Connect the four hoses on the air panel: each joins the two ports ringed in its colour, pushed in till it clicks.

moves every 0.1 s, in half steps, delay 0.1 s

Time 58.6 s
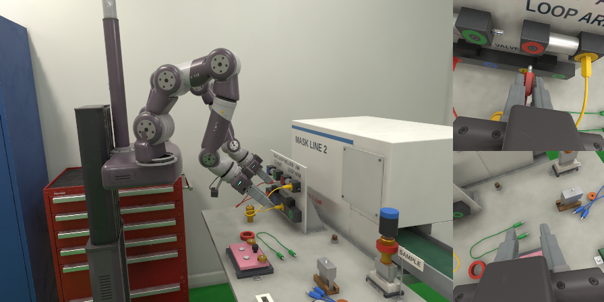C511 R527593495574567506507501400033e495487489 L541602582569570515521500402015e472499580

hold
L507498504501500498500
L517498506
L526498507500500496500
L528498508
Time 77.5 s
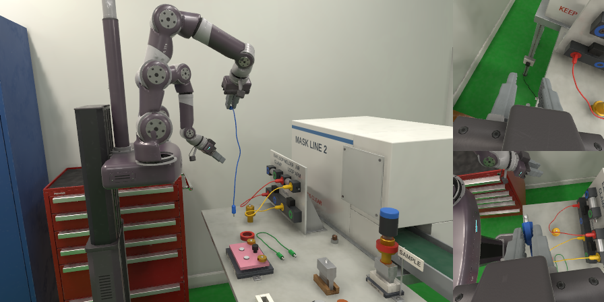C511 R502520565480574564595500530014e453453507 L489593649568567531542500409034e444486624

hold
hold
hold
hold
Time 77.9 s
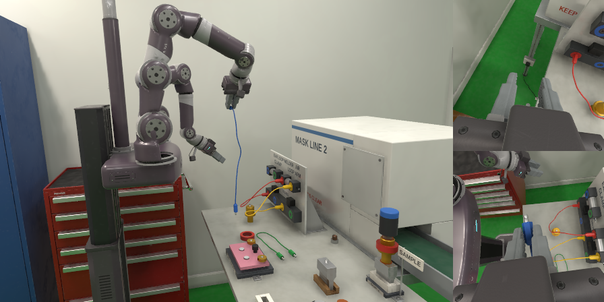C511 R502520564480575564595500530014e453453507 L489593649568567531542500409034e444486624

hold
hold
hold
hold
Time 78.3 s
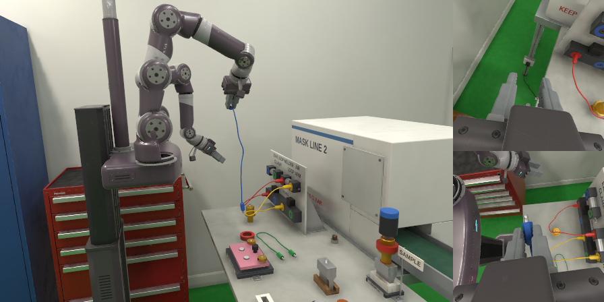C511 R502520564480575564595500530014e453453507 L489593649568567531542500409034e444486624

hold
hold
hold
hold
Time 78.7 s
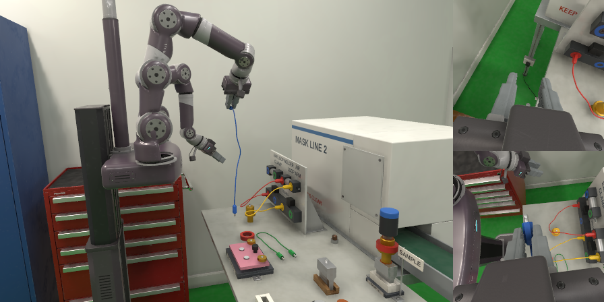C511 R502520564480575564595500530014e453453507 L489593649568567531542500409034e444486624

hold
hold
hold
hold
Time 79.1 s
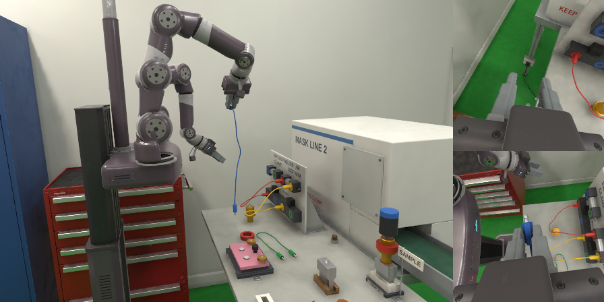C511 R502520564480575564595500530014e453453507 L489593649568567531542500409034e444486624

hold
hold
hold
hold
